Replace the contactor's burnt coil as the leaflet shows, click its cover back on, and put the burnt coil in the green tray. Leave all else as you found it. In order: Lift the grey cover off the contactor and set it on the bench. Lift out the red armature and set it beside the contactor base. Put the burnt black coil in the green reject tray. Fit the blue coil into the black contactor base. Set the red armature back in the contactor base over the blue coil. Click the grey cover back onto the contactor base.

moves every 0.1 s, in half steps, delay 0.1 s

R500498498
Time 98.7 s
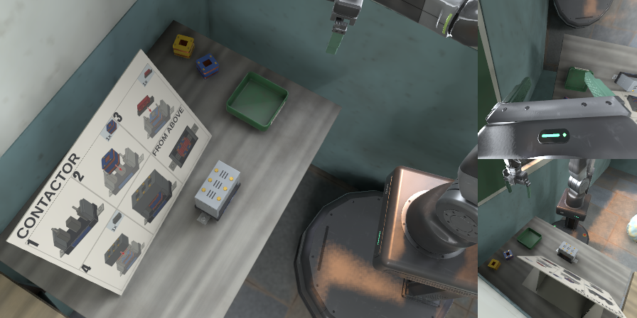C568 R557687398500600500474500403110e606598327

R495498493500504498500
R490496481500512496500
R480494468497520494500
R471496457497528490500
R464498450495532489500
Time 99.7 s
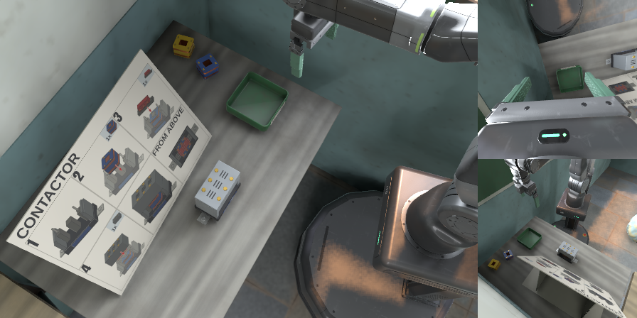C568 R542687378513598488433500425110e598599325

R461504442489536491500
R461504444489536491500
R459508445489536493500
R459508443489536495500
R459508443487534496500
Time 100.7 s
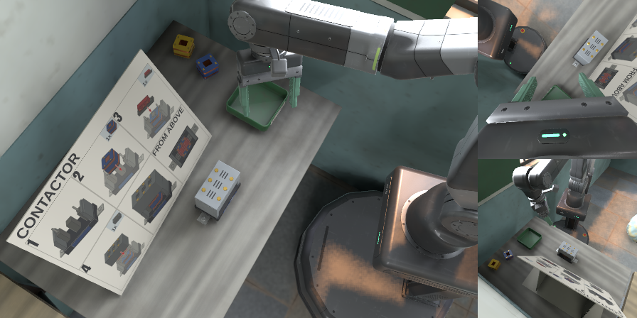C568 R519692349508591460402501482085e586603325

R459516447486536500500
R457518447486536500500
R459520447486536502500
R459522449486536504500
R462526450486536504500
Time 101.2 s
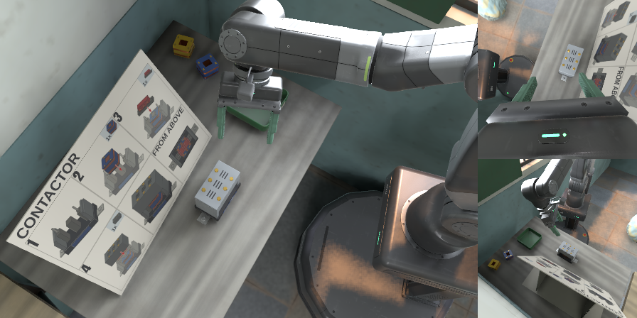C568 R507698335492585449401500515085e583604324

R462532454486536504500
R465536460486534504500
R470540465489534505500
R478538472491530505500
R488530483493522505500
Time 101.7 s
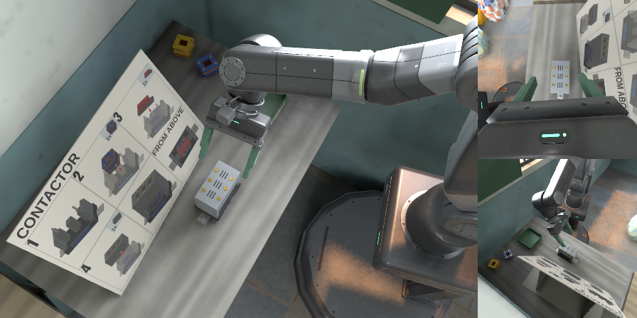C568 R498708324473579445411501545085e581605323

R495518493497512504500
R500508498
R502500500500502500500
hold
hold
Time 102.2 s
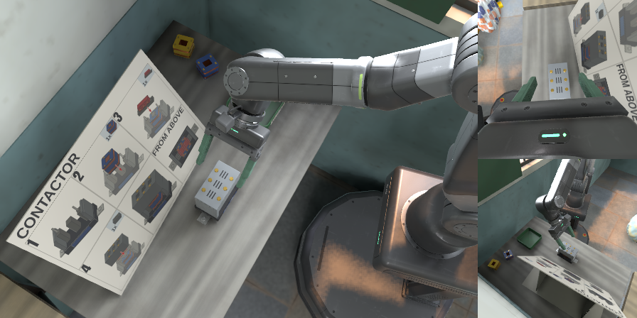C568 R497710324469577445413501550085e580605323

hold
hold
hold
R504498498
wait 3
R502524504500498502500
R503550506500498502480
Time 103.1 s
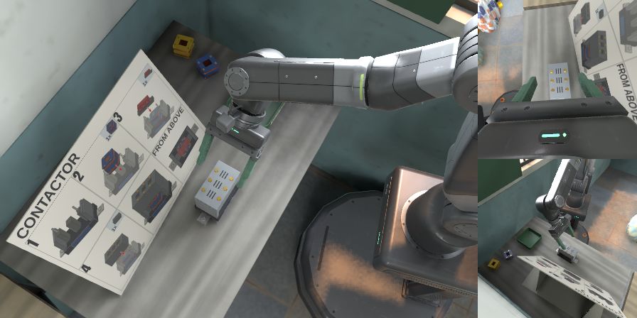C568 R497710323469577445413500550085e579605323

R495576495
R487584479
R489572475
R494546481
R499520490
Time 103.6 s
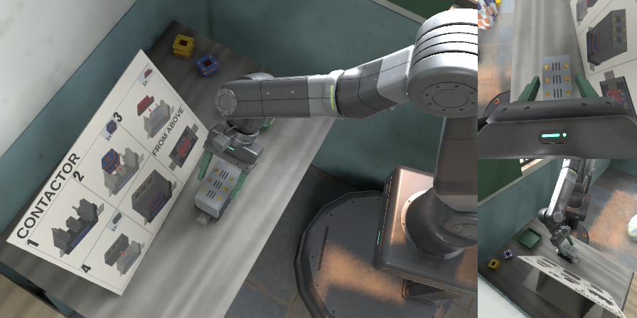C568 R495729320469577445413500549065e567612326

R500506496
hold
R502498500500500500479
hold
hold
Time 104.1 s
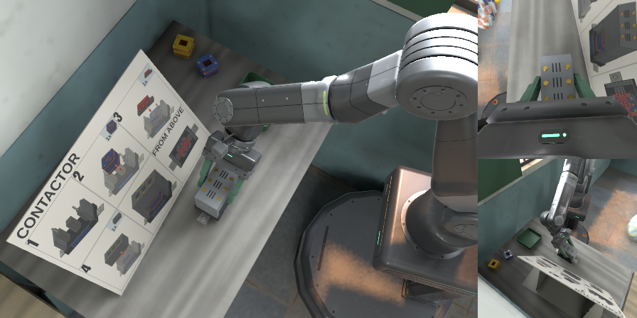C568 R495731320469577445413500549065e566613325

hold
hold
hold
hold
hold
R502488500
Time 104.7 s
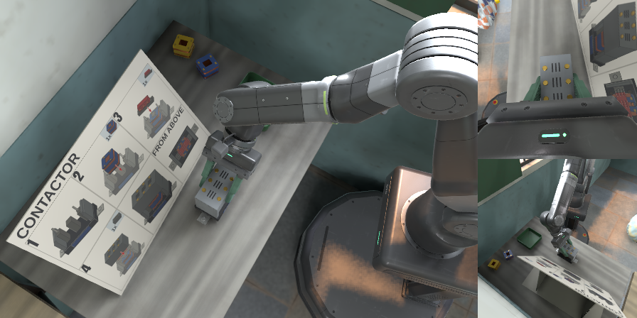C568 R495731320469577445413500549056e566613325

R502476500
R502460500
R500446496
R489446479
R476456457
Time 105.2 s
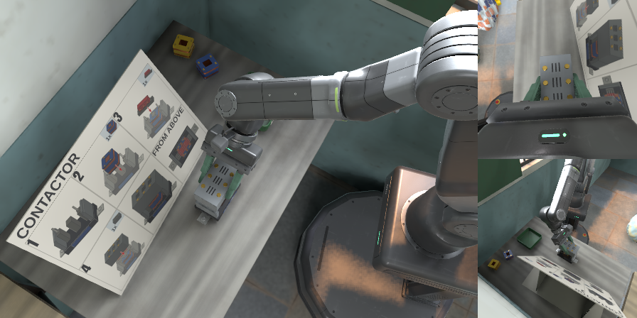C568 R494722319469577445413500549056e571610324

R461478428
R453498411
R450522403
R451540409
R458562423
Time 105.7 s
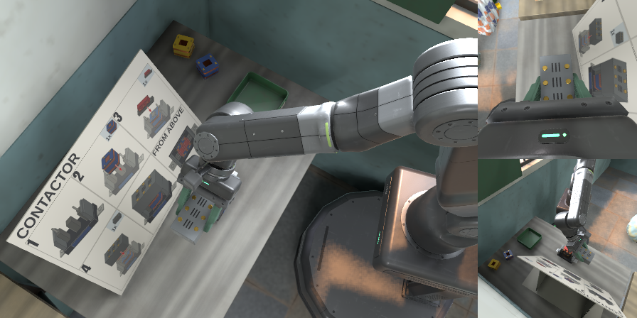C568 R481723296469578445413500549056e565612313

R468574437
R481568462
R492552485
R500528498
R502510500
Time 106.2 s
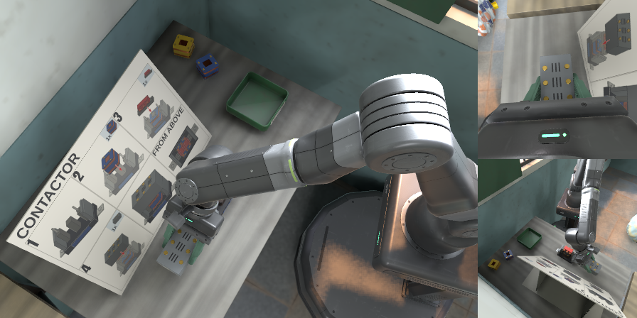C568 R476737287469577445413500549056e555620309

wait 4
R502498502
R502498504
hold
hold
hold
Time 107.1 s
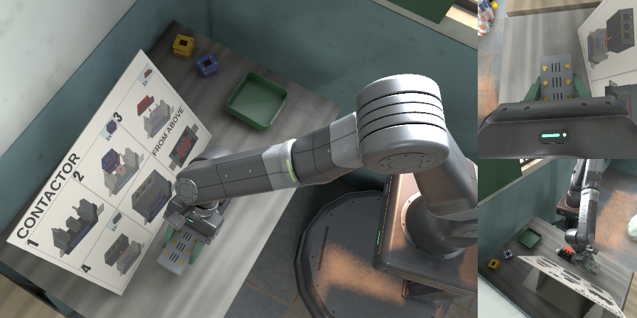C568 R476738287469577445413500549056e554620309

R500512500
R500524498498500502500
R502528498
R502520500
R502508502
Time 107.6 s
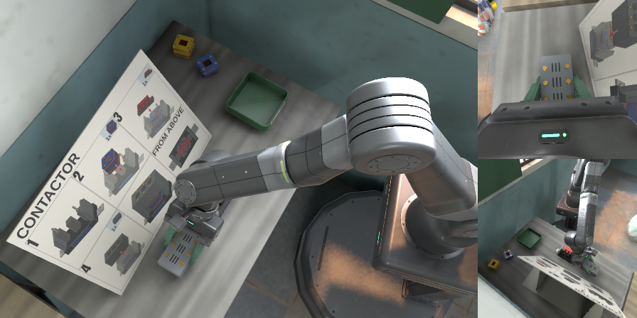C568 R476743287468577444413500549056e551623309

hold
hold
R502500500500500500519
hold
hold
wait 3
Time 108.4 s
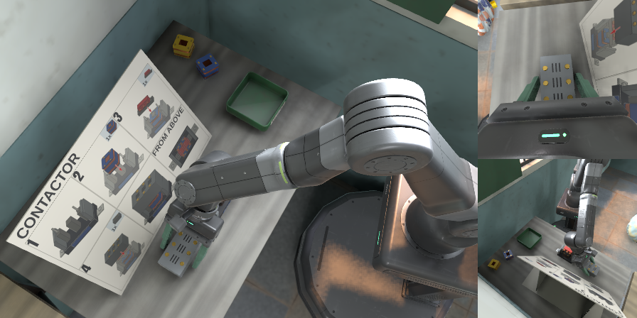C568 R476744287468577444413500549075e551623309

hold
hold
R502474500
R502448502
R507422509
R515414522500500500482
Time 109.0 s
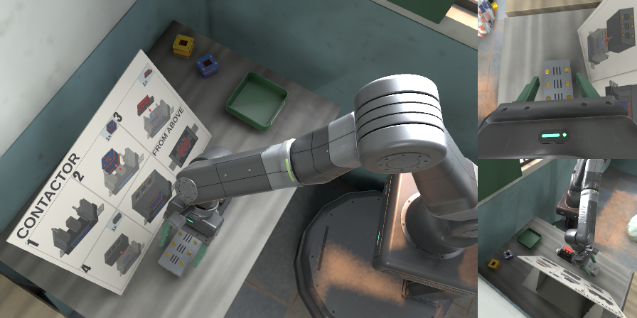C568 R476737287468577444413500549075e554621309

R528420549502500500500
R544438575
R552458592
R556474598
R556488598502500498500
